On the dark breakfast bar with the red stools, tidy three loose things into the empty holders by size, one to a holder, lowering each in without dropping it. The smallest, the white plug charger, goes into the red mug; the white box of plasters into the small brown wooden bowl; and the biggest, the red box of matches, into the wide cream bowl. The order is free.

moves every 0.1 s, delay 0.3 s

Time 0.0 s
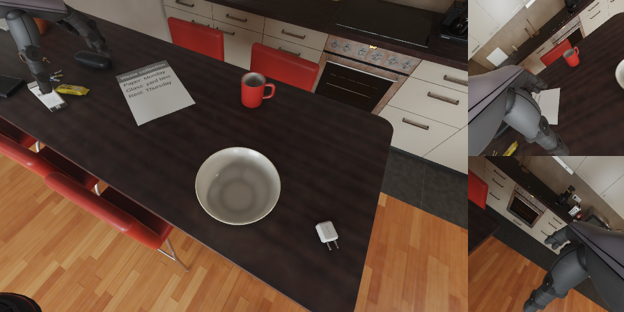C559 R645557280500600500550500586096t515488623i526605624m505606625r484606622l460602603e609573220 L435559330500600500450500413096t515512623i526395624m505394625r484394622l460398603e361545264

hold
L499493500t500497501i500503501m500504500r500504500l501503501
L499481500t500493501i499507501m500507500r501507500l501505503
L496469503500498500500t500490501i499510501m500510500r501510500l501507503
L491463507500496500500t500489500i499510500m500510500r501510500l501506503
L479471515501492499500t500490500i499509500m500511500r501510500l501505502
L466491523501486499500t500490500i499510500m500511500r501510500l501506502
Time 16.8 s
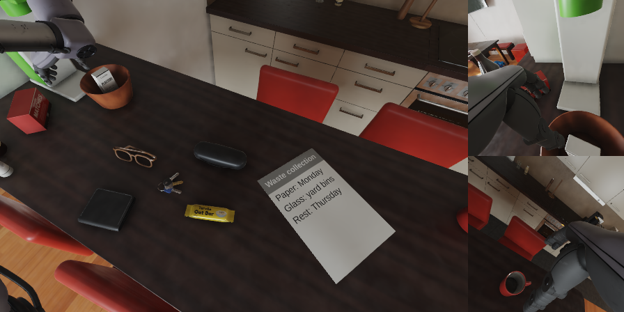C558 R637557291500600500547500588096t515488623i526605624m505606625r484606622l460602603e601573233 L368602392494594534598500519077t515500625i525408625m505407625r485407622l462408608e383534299

B500507515
hold
hold
hold
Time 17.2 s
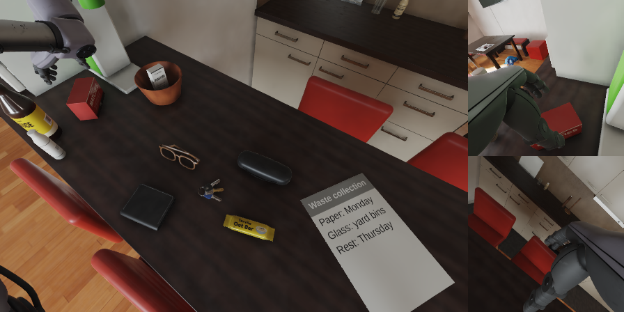C558 R642555284500600500549500587096t515488623i526605624m505606625r484606622l460602603e607572223 L376600390495594535599499516077t515500625i525408625m505407625r485407622l462408608e392532298

hold
hold
L500512500
L500524500500501500500
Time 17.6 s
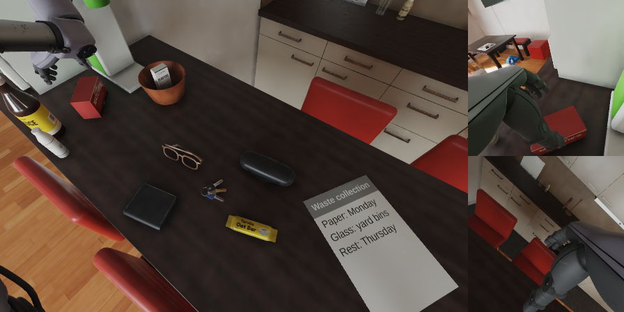C558 R644555281500600500550500586096t515488623i526605624m505606625r484606622l460602603e608572221 L379600391495594534599500515077t515500625i525408625m505407625r485407622l462408608e395532299

L500533500
L499536500499501500500
L499534500
L500530500
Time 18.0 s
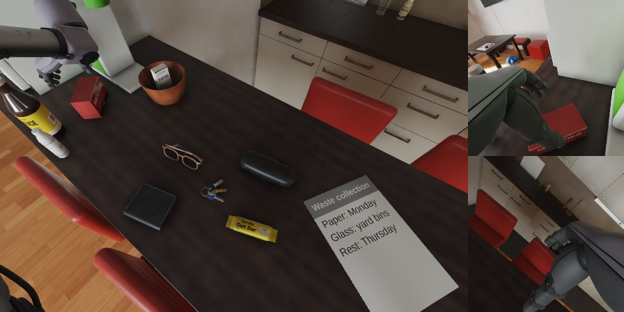C558 R644555281500600500550500586096t515488623i526605624m505606625r484606622l460602603e608572221 L379607391495594534599500514077t515500625i525408625m505407625r485407622l462408608e395536301

L500523500
L500516500
L500508500
hold
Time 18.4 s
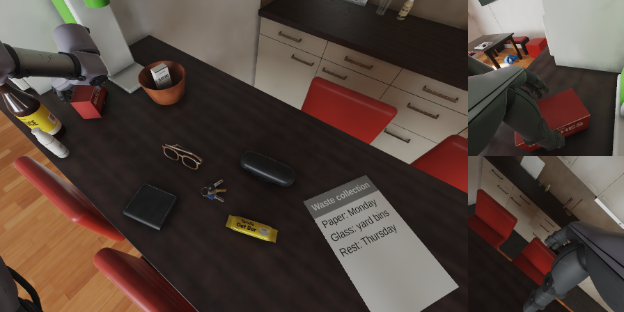C558 R644555281500600500550500586096t515488623i526605624m505606625r484606622l460602603e608572221 L379622391495594533599500514077t515500625i525408625m505407625r485407622l462408608e397541304

hold
L500500500i500502500m500502500r500501500l502507502
Lt500496500i499506500m500505500r500505500l502510502
Lt500493500i499509500m500508500r501508500
Lt500490500i499510500m500510500r501510500l501505500
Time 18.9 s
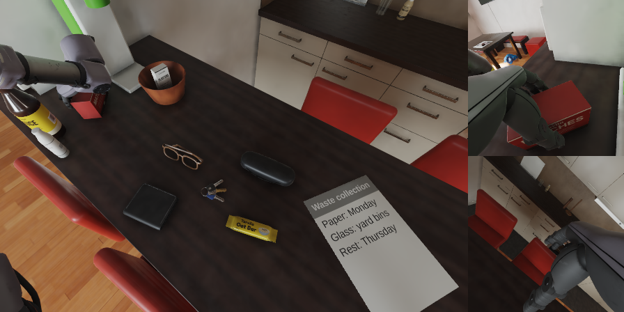C558 R644555281500600500550500586096t515488623i526605624m505606625r484606622l460602603e608572221 L379625391496594534599500514077t515500625i525408625m505407625r485407622l463408608e397541305

Lt500490500i500505500m500505500r500505500l501503500
Lt500497500i500504500m500505500r500505500
Lt500501500i500502500m500501500r500505500l501503500
Lt500496500i500504500r500505500
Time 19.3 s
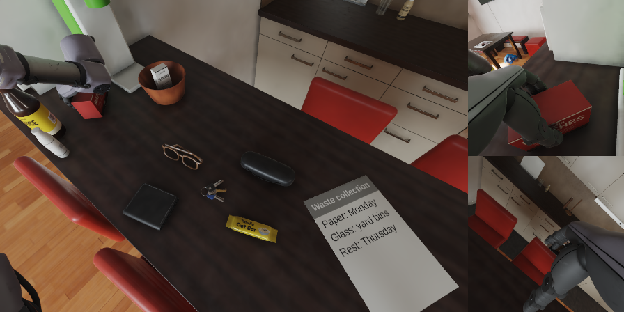C558 R644555281500600500550500586096t515488623i526605624m505606625r484606622l460602603e608572221 L379625391496594534599500514060t515492625i524418625m505417625r486417622l465419609e397541305

Lt501490500i500505500m500502500
Lt501488499r500501500
Lt501488499i500506499m500503499l500502500
Lt500488499i500507499m500503499l500501500
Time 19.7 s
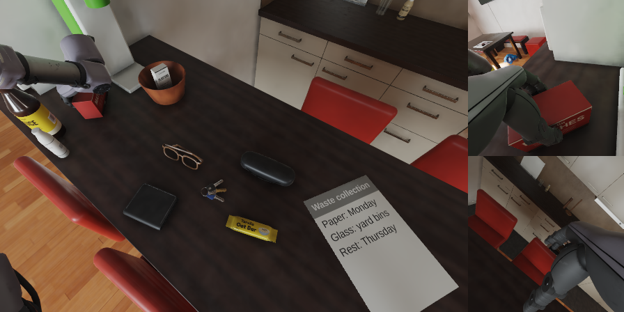C558 R644555281500600500550500586096t515488623i526605624m505606625r484606622l460602603e608572221 L379625391496594534599500514058t515492625i524420625m505419625r486421622l465421609e397541305

hold
L500500500
hold
L500498500
L501489500
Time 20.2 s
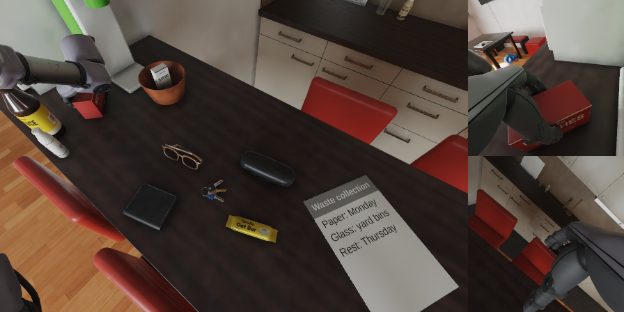C558 R644555281500600500550500586096t515488623i526605624m505606625r484606622l460602603e608572221 L379625391496594534599500514055t515490625i523420625m505420625r486420622l465422609e397541305

L502478499500501500500
L509469497500505500500
L517466495500510500500
L525470493500514500500
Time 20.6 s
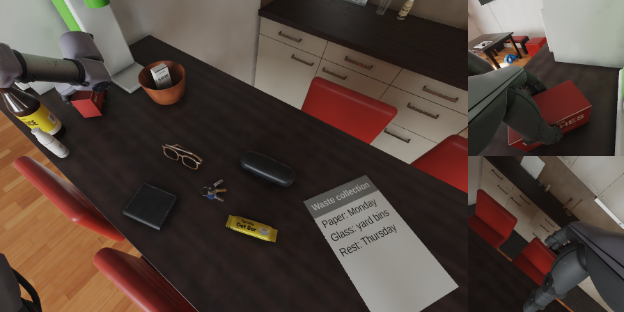C558 R644555281500600500550500586096t515488623i526605624m505606625r484606622l460602603e608572221 L380620391496594534599500513055t515490625i523420625m505420625r486420622l465422609e396539303

L529478492500516500500
L531481491500517500500
L532481491500518500500
L532481491500518499500
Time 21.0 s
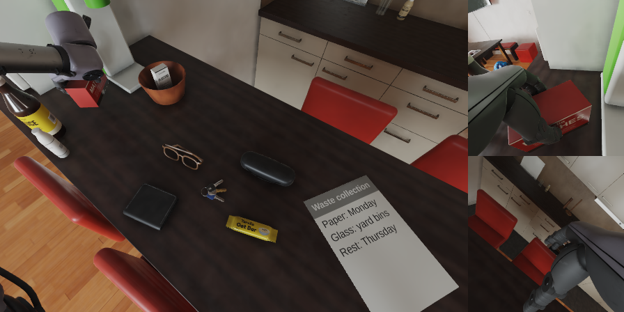C558 R644555281500600500550500586096t515488623i526605624m505606625r484606622l460602603e608572221 L390607388502594534600500494055t515490625i523420625m505420625r486420622l465422609e388535296

L532481491500518499500
L531481492500518500500
L529483493500517500500
L527485493500515499500
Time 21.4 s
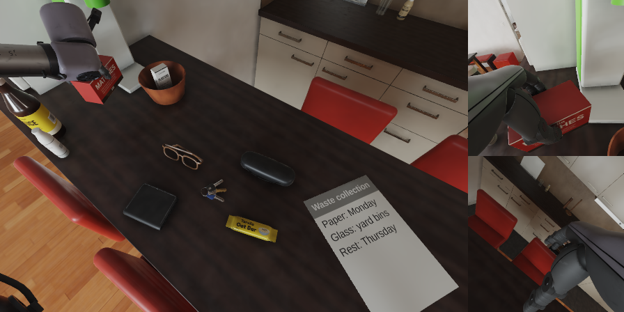C558 R644555281500600500550500586096t515488623i526605624m505606625r484606622l460602603e608572221 L404599384511594532595500468055t515490625i523420625m505420625r486420622l465422609e382534290

L523487493500513499500
L518489495500510500500
L513492497500507500500
L507496499500504499500
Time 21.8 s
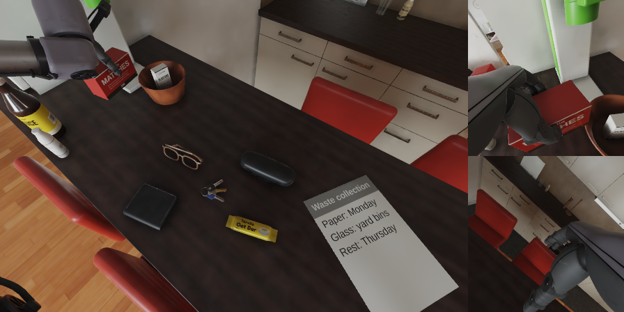C558 R644555281500600500550500586096t515488623i526605624m505606625r484606622l460602603e608572221 L416592380518594529585500447055t515490625i523420625m505420625r486420622l465422609e380531286

hold
hold
hold
B499498498
